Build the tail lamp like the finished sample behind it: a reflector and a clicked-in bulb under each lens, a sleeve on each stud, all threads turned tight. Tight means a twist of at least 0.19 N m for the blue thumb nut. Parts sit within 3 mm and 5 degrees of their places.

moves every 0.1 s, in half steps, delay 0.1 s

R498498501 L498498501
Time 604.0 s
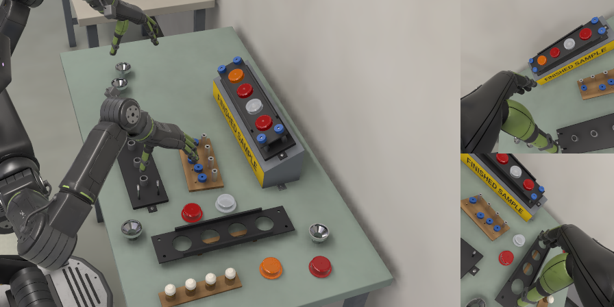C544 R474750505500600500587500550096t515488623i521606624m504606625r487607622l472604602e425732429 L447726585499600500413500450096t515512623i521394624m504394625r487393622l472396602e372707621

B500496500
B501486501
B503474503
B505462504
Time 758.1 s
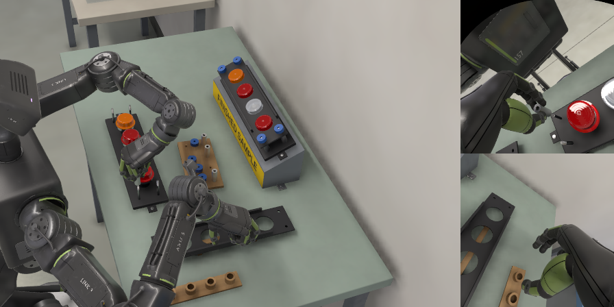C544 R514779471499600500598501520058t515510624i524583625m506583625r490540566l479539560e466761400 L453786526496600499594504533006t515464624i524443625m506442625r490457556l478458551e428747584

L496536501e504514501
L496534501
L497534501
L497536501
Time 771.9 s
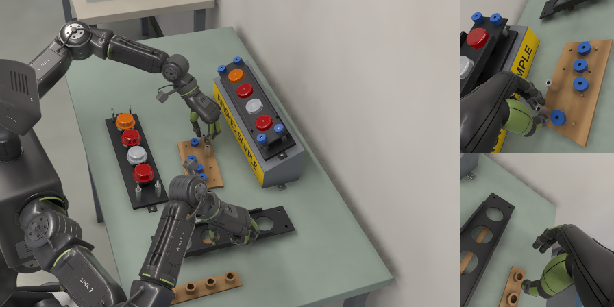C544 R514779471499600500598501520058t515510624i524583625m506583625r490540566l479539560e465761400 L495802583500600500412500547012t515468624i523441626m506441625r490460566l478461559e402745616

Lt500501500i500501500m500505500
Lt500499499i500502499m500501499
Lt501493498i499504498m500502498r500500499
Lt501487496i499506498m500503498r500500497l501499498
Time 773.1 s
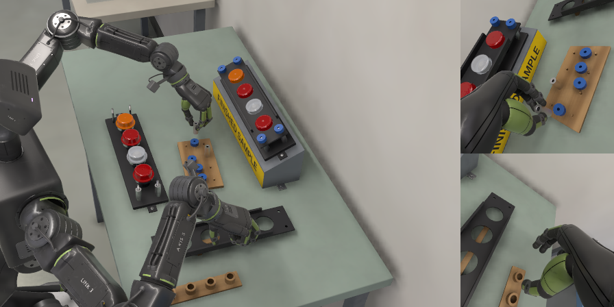C544 R514779471499600500598501520058t515510624i524583625m506583625r490540566l479539560e465761400 L487792587501600500407500538007t515466624i524443625m506444625r490460559l479460554e394738618

L409482535500464500500t502488497i498507498m500505498r500499498l500499498e407464516
L410482536499464502500t502487496m500506497r500499498e407474514
L410482536499466502500i498508497l500499499e408494518
L408482537499466502500r499499499e408510518
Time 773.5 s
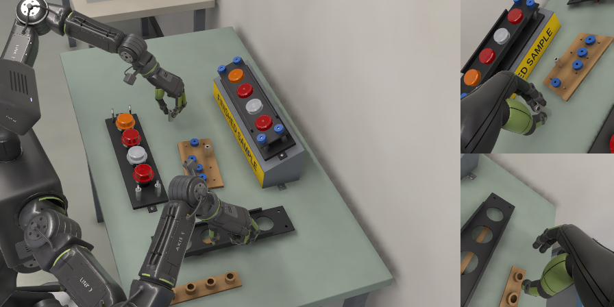C544 R514779471499600500598501520058t515510624i524583625m506583625r490540566l479539560e465761400 L467788595501600500401501512007t515465624i524443626m506444625r490458557l478459552e374730622

L407484539500464500500r499498499e408526518
L410484538500464500500e411530515
L415484535499466502500e421532510
L424484532501470503500e432540509
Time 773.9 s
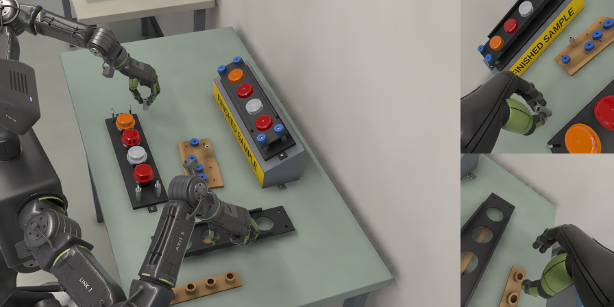C544 R514779471499600500598501520058t515510624i524583625m506583625r490540566l479539560e465761400 L446784604501600500402501483007t515465624i524443625m507444625r490457556l478458551e349736627

L443488526501478503500
L463492517499486502500
L482494509499492502500
hold
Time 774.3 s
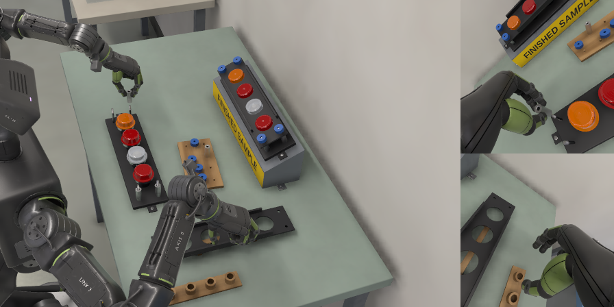C544 R514779471499600500598501520058t515510624i524583625m506583625r490540566l479539560e465761400 L437783607501600500404501471007t515465624i524443625m507444625r490457556l478458551e341742627

hold
hold
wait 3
L500500500
hold
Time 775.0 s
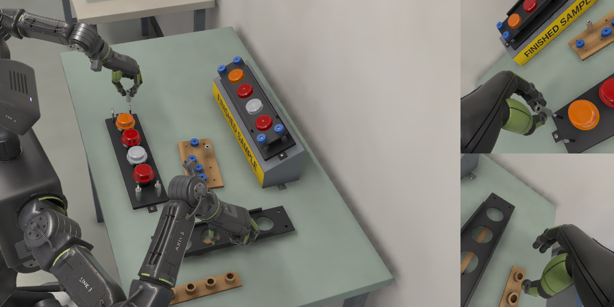C544 R514779471499600500598501520058t515510624i524583625m506583625r490540566l479539560e465761400 L437783607500600500404500471007t515465624i524443625m507444625r490457556l478458551e341741627

hold
hold
L499514504501500498500
L498528506499500496500
L499534504499500496500t503488496
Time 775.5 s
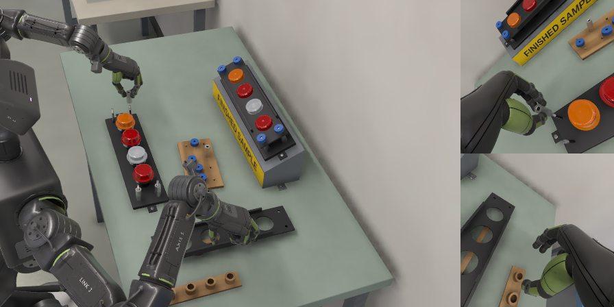C544 R514779471499600500598501520058t515510624i524583625m506583625r490540566l479539560e465761400 L437785608501600500404501471007t515465624i524443625m507444625r490457556l478458551e341742628

L499534502
L498536499
L498536499e502524507
L498536499e502524507
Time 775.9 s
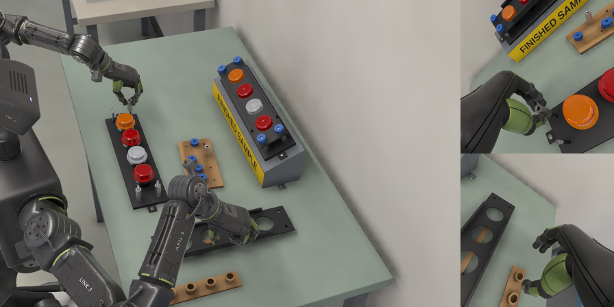C544 R514779471499600500598501520058t515510624i524583625m506583625r490540566l479539560e465761400 L437793608502600500404502471007t515465624i524443625m507444625r490457556l478458551e340746629

L500536500e501514504
L500532500
L498526499
L498514499
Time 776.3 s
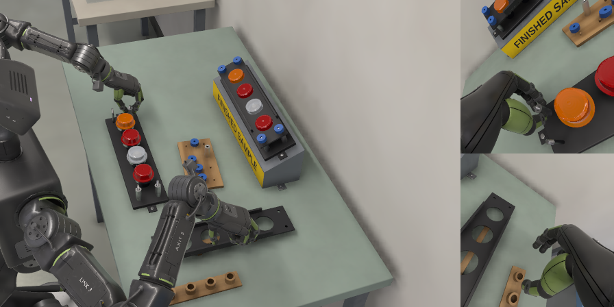C544 R514779471499600500598501520058t515510624i524583625m506583625r490540566l479539560e465761400 L437801608502600500404502471007t515465624i524443625m507444625r490457556l478458551e341750630

hold
hold
Lt501494498i499504499m500502499
L499498502t500501500i500501500m500501500
L499496502t500502500i500498500m500498500
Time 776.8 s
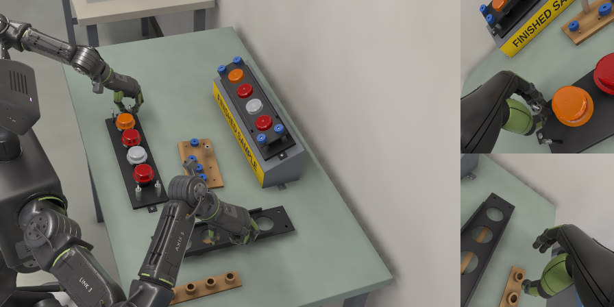C544 R514779471499600500598501520058t515510624i524583625m506583625r490540566l479539560e465761400 L437801608503600500404502471007t515466624i524443626m507444625r490457556l478458551e341751630

L500492500t500504500i500496500m500496500
L500480500t500507500i500491500m500490500r500501502l500501501
L501468498t500502500i500497500m500496500l500500503
L508448494t500502500i500495499m500494500r500502506l501502505
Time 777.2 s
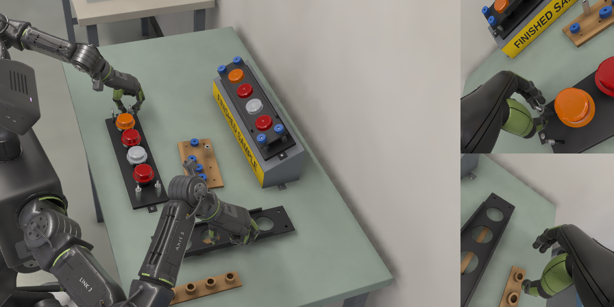C544 R514779471499600499598501520058t515510624i524583625m506583625r490540566l479539560e465761400 L437799608503600500404502471020t515472624i524436626m507437625r490457557l478459552e341750630

L523434487t500501500r500501504l501501503
L552452471499502502500i500497500l501502503e559444494
L576482455499504502500r500500502l501501503e590438489
L586500448e602446485
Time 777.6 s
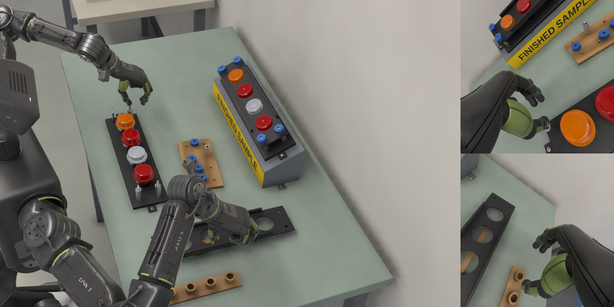C544 R514779471499600499598501520058t515510624i524583625m506583625r490540566l479539560e465761400 L447788602502600500404501472025t515473624i524433625m507433625r490459562l479461557e353739628

L586502448500504500500r500500502
L584502448500504500500r500500502l500500502
L584502449r500500502
L584502449500502500500e596480464
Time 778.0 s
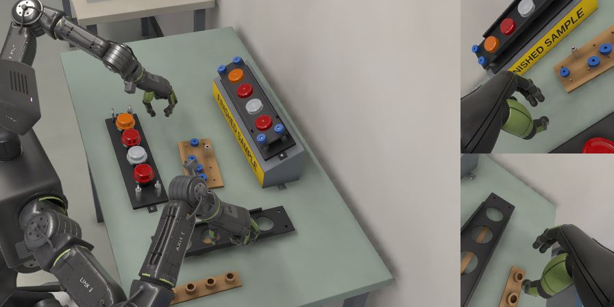C544 R514779471499600499598501520058t515510624i524583625m506583625r490540566l479539560e465761400 L464789592500600500403500474025t515473624i524433625m507433625r490459564l479461559e370733625

L584504449500504500500r500501501e593486459
L584502449500504500500e590494458
L584502449498504499500r500501501e586500455
L578502454
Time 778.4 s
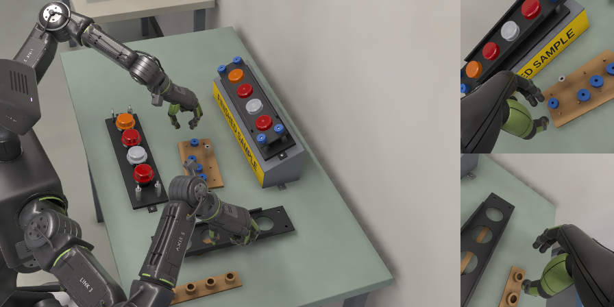C544 R514779470499600499598501520058t515510624i524583625m506583625r490540566l479539560e465761400 L483790580499600500403499477025t515473624i524433625m507433625r490460566l479461560e391730616

L568502459500502500500
L550500470
L532498479501502498500
L513498492
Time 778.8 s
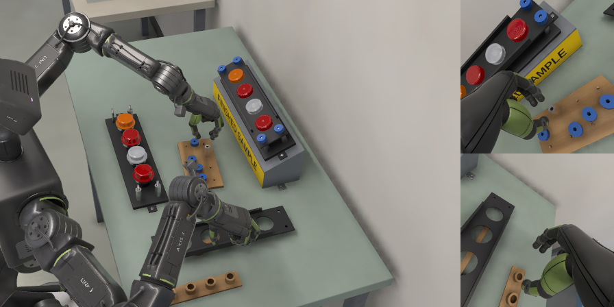C544 R514779470499600500598501520058t515510624i524583625m506583625r490540566l479539560e465761400 L497791571499600500402499478025t515473624i524433625m507433625r490460566l479461560e407732605

hold
L497498501
hold
L498500499
L496510499
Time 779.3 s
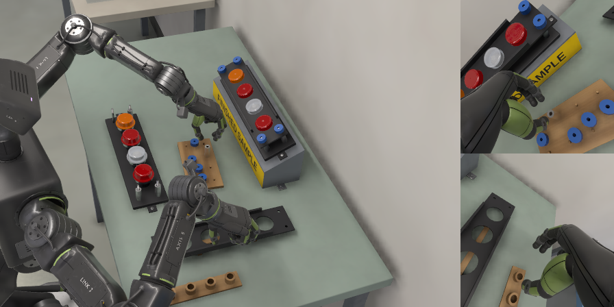C544 R514779471499600500598501520058t515510624i524583625m506583625r490540566l479539560e465761400 L498791571500600500402500479025t515473624i524433625m507433625r490460566l479461560e408732605

L494522498
L496532499
L496538501e506510500
L496534501e504508499
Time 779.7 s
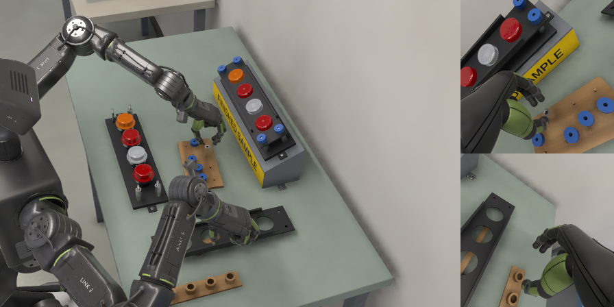C544 R514779471499600500598501520058t515510624i524583625m506583625r490540566l479539560e465761400 L498795571500600500402500479025t515473624i524433625m507433625r490460566l479461560e408734606

L496522499t500496500i500505500m500504500e504506499
L498510499
L497502501t500496500i500506500m500504500
L497500501t500497500i500506500m500504500
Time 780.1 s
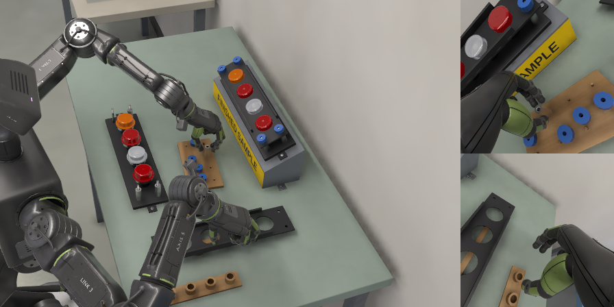C544 R514779471499600500598501520058t515510624i524583625m506583625r490540566l479539560e465761400 L498801571500600500402500479019t515470624i524437626m507436625r490460566l479461560e409735605

Lt500497500i500506500m500504500
Lt500497500i500506499m500504500
Lt500499500i499503499m500504500
Lt500501500i499500500m500505500
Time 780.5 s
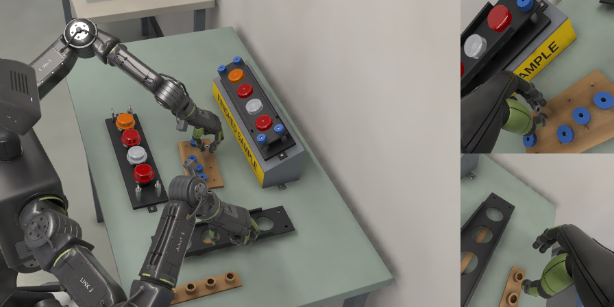C544 R514779471499600500598501520058t515510624i524583625m506583625r490540566l479539560e465761400 L498802571500600500402500479011t515468624i524443626m507441625r490460566l479461560e409736605

Lt500497499i499502500m500501500
Lt501490498i499504499m499501499r500499498l500500498
Lr500500497l501500497
Lt501490497i499505498m500503498r500500497
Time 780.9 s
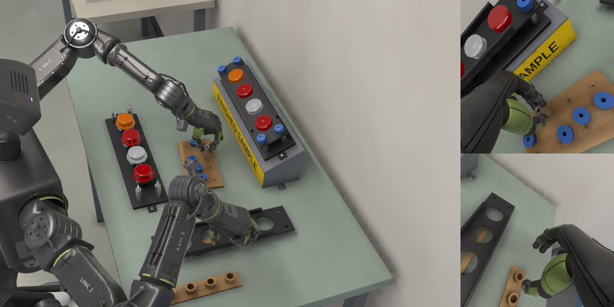C544 R514779471499600500598501520058t515510624i524583625m506583625r490540566l479539560e465761400 L498802571500600500402500479009t515467624i524444626m506442625r490460565l478461559e409736605

Lm500505498r500500497l501499497
Lt501490497i499507498m500506498r500500497
L496498501r500500497l501500498
Lr500500497l500500498
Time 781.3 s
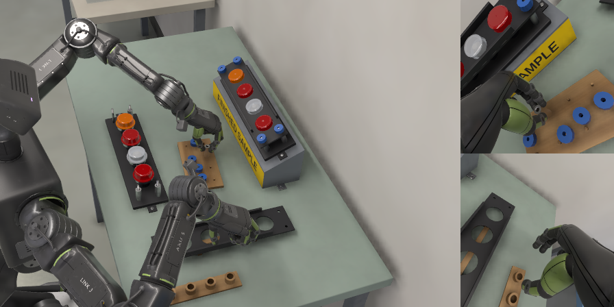C544 R514779471499600500598501520058t515510624i524583625m506583625r490540566l479539560e465761400 L498802571500600500402500479008t515466624i524444625m506442625r490460561l479460556e409736605

hold
Lr500499497l500500498
hold
L495486503t502489497l500499498
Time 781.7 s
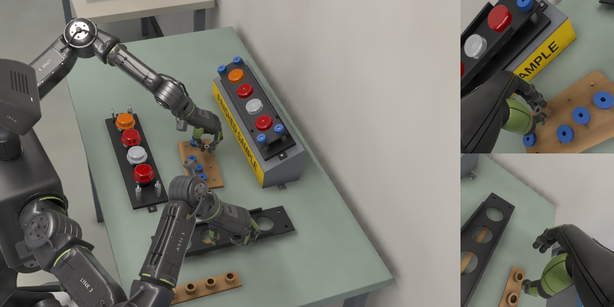C544 R514779471499600500598501520058t515510624i524583625m506583625r490540566l479539560e465761400 L498802571500600500402500479008t515466624i524445626m506442625r490459558l479460553e409735606

L491466503
L476454509499492497500r500499499
L452458518499480497500
L436466528500470500500r499499499l500499499e455462510
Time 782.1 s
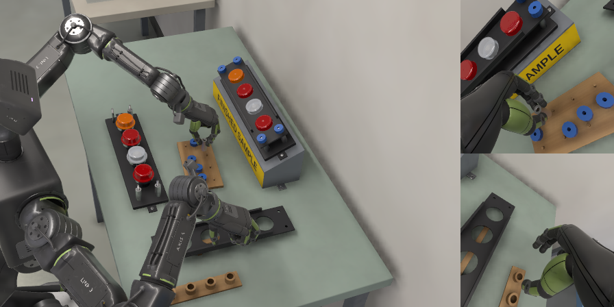C544 R514779471499600500598501520058t515510624i524583625m506583625r490540566l479539560e465761400 L494795572501600500403501474008t515466624i524445626m506442625r490458557l478459551e406733607

L429476531499466502500m500506497r499498499e453462508
L426482533500464500500t502487496i498507497
L424482532500464500500t502486496i498508497m499507497r500499500
L424482532499464502500
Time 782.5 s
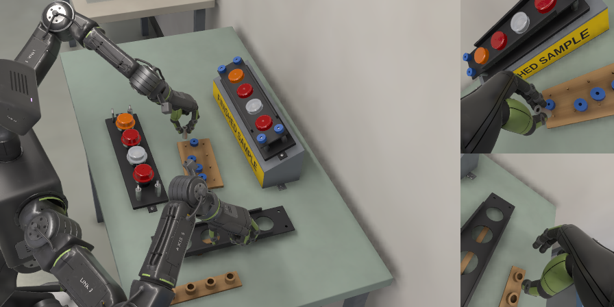C544 R514779471499600500598501520058t515510624i524583625m506583625r490540566l479539560e465761400 L477790580501600500415501448007t515466624i524445625m507443625r490457556l478458551e393724610

L424482532499466502500
L426482533499466502500e452476505
L426482533501464503500e453476502
L424482532502464501500e453482503
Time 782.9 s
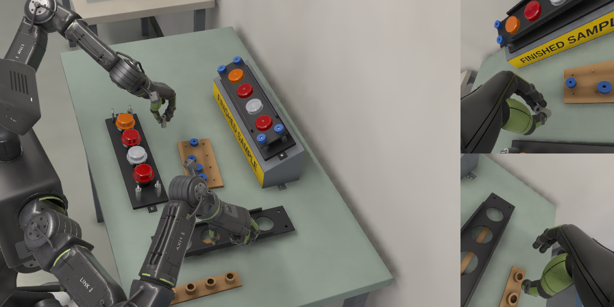C544 R514779471499600500598501520058t515510624i524583625m506583625r490540566l479539560e466761400 L463786586501600500429500429006t514465624i524445626m506443625r490457556l478458551e384721612

L424486532500464500500e449488507
L424488532499464502500e449490507
L424490534499464502500e452494505
L424492534499464502500e451496507
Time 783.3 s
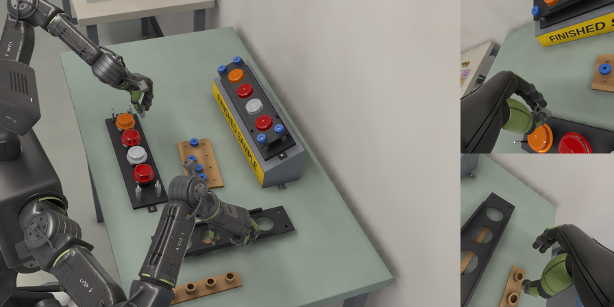C544 R514779471499600500598501520058t515510624i524583625m506583625r490540566l479539560e465761400 L447784593501600500451501413006t514465624i524445626m506443625r490457556l478458551e373718614

L426494533499464502500e453500508
L429498531499466502500e457512515
L431498530499468502500e461526523
L445498526502474501500
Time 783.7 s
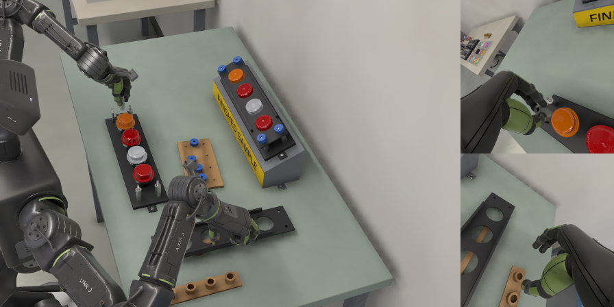C544 R514779470499600500598501520058t515510624i524583625m506583625r490540566l479539560e465761400 L431783600501600500475500403006t514465624i524445626m506443625r490457556l478458551e363719616

L462500519502482501500
L478498510499490502500t503489496i498507497m500505497
Lt503491498i498506498m500504498
Lt503491497
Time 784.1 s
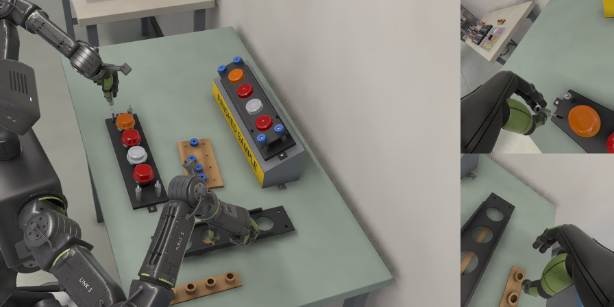C544 R514779471499600500598501520058t515510624i524583625m506583625r490540566l479539560e465761400 L424783603501600500487500401007t514466624i524445625m506443625r490457556l478458551e357722619

hold
hold
hold
L499500502
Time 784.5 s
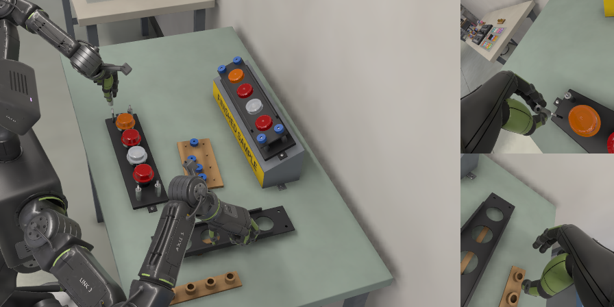C544 R514779471499600500598501520058t515510624i524583625m506583625r490540566l479539560e465761400 L424783603500600500486500401007t515466624i523444626m506443625r490457556l478458551e357722619

hold
L499500502
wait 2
L497512501502500494500
L498524499504500489500
L497532501
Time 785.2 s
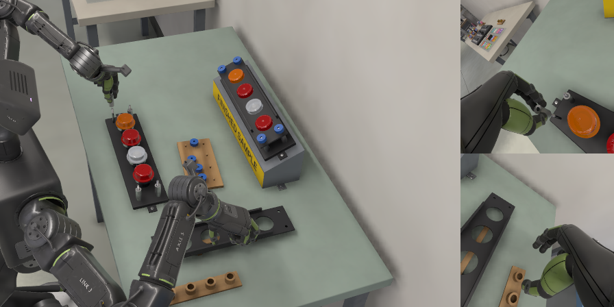C544 R514779470499600500598501520058t515510624i524583625m506583625r490540566l479539560e465761400 L424785603503600501486502401007t515466624i523444626m506443625r490457556l478458551e357722619

L499534502
L500536500t501491497i499507497
L498534499
L498534499
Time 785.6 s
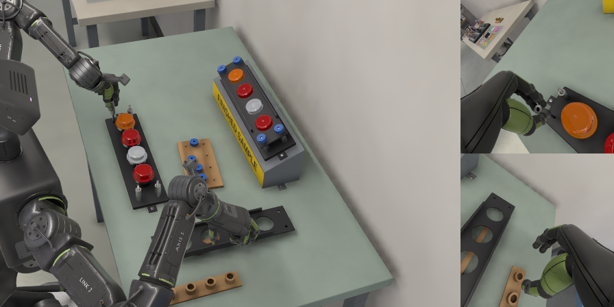C544 R514779471499600500598501520058t515510624i524583625m506583625r490540566l479539560e465761400 L424793603505600502487503401007t514466624i524445625m506443625r490457556l478458551e360726621

L498534499
L497532501
L498526499e512504502
L500514500
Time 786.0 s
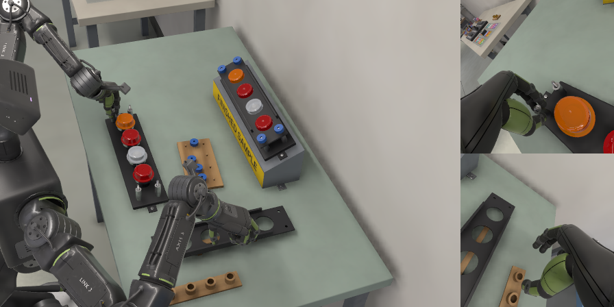C544 R514779471499600500598501520058t515510624i524583625m506583625r490540566l479539560e465761400 L424800603505600502487503401007t514466624i524445625m506443625r490457556l478458551e362728623

hold
L498500499
hold
Rt500494500i500506500m500506500 Lt502493499i499505499m500503499
R499500502501504498500t500482500i500518500m500518500 L500498500t501498500i499502500m500501500
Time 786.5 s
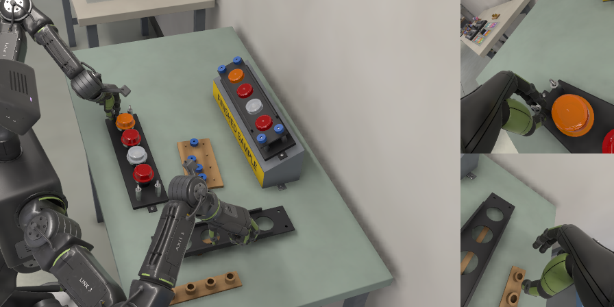C544 R514779471499600500598501520058t515510624i524583625m506583625r490540566l479539560e465761400 L424801603505600502487503401007t514466624i524445625m506443625r490457556l478458551e363728623

R498500506501508498500t500480499m500520500 L499496502t500501500i500499500m500499500
R496502511500514500500 L499494502t500503499i500497499m500497499
R497506516500522500500i500505499 L497490501t500505499i500495499m500495499
R498508520498528499500 L497480501t501507500i500489500m500492500r500502503l500501504
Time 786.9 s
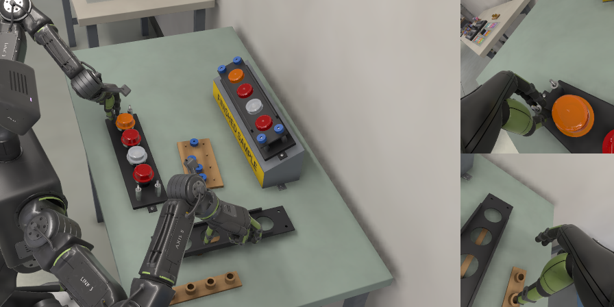C544 R514779472500600500599500514096t515491624i524600625m506603626r490540566l479539560e467760401 L425801603505600502487503401010t514468624i524443625m506441625r490457556l478458551e363728623

R496510524498532499500 L499466502t501504501i500492501r500501503l500501503
R496510526500536500500e527470534 L506442506500502500500t501501501i500495500r500502506l501502505
R496510524500536500500 L515424511500506500500r500501504l501500503
R496508524501536498500 L527434519499518502500r500500502l500499503
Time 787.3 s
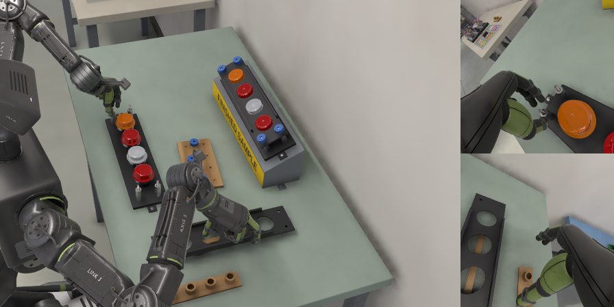C544 R513782476500600500599500490096t515489623i524603625m506604625r490540566l479539560e472755408 L425793604505600502486503401025t515473624i524434626m506434625r490458560l478460554e359726621

R496512524501536498500 L540454526500530506500r500500502l500500503
R498512527500536500500 L543468529500534506500r500500502l500500502e495504503
R498510527500536500500e524472548 L541476528499532504500r500500502e495504503
R496510524500536500500e520466549 L529484520499522502500r500500502l501501501e499506504
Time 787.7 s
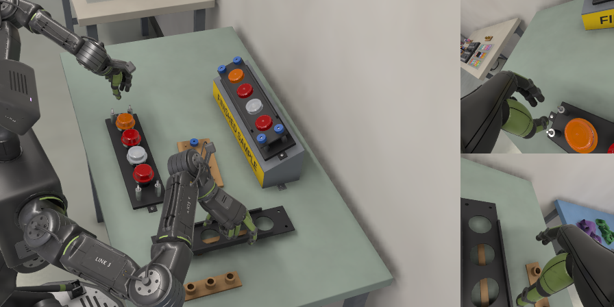C544 R513785482500600500593500463096t515489623i524603625m506604625r490540566l479539560e478751417 L433782608502600501468501405024t515473624i524433625m506433625r490459563l478460558e357725621

R496510524500536500500e516466547 L515490511499514502500
R496510524500534500500e514466549 L507494504
R496510524500534500500e511466550 Lr500501501
R497508522500536500500e509466551 L498498499
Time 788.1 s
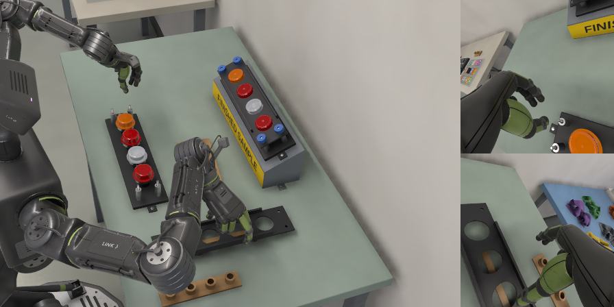C544 R513788487500600500580500440096t515489623i524604625m506604625r490540566l479539560e482743427 L438780611500600500456500410024t515473624i524433625m506433625r490459565l479461559e357726622

R495510522500536500500e507468551
R494510523501536498500e506470552
R496510524501534498500e504472554
R497510522500534500500e502474553
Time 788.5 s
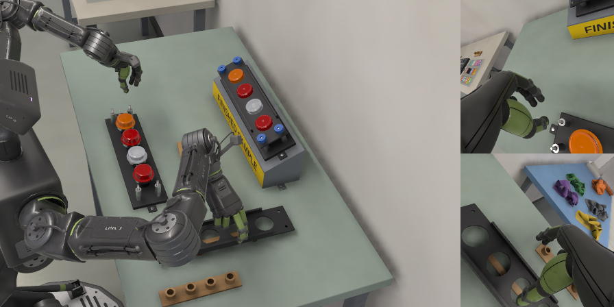C544 R512790492500600500561500421096t515489623i524604625m506604625r490540566l479539560e484736438 L438780612500600500456500410024t515473624i524433625m506433625r490460566l479461559e357726622

R496508520500534500500e498476550
R496506518500528500500e500482540
R498504512500520500500e499488529
R498502506500512500500
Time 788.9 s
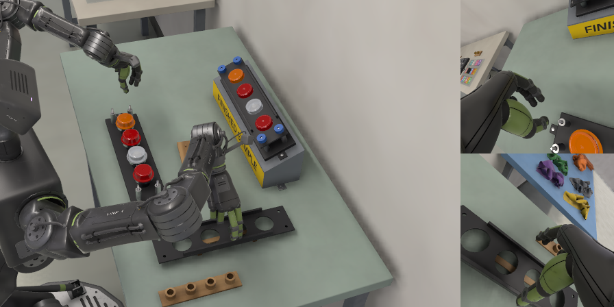C544 R512792497500600499540499408096t515489623i524604625m506604625r490540566l479539560e484731449 L438780612500600500457500410024t515473624i524433625m506433625r490460566l479461559e357726622

R497500503501506498500
R497500501
hold
hold
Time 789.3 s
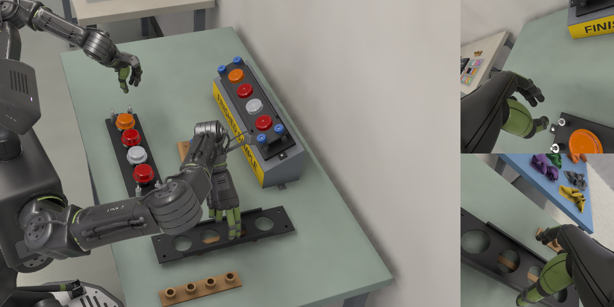C544 R512793498500600499534499406096t515489623i524604625m506604625r490540566l479539560e484731451 L438780612500600500457500410024t515473624i524433625m506433625r490460566l479461559e357726622

hold
hold
R499498497 L499496497
R499498496 L497496495
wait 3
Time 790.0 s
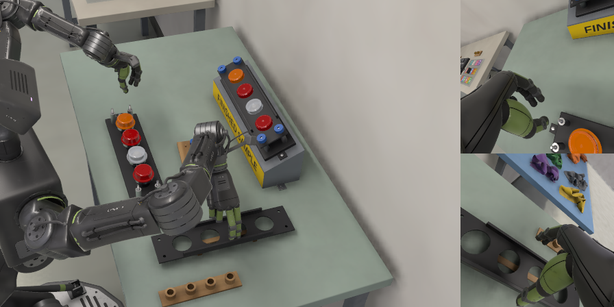C544 R512793498501600499534499406096t515489623i524604625m506604625r490540566l479539560e484731451 L438779611500600500457500410024t515473624i524433625m506433625r490460566l479461559e357726622

R494512498501502503500
R491526495501504503500
R491536495
R495538496
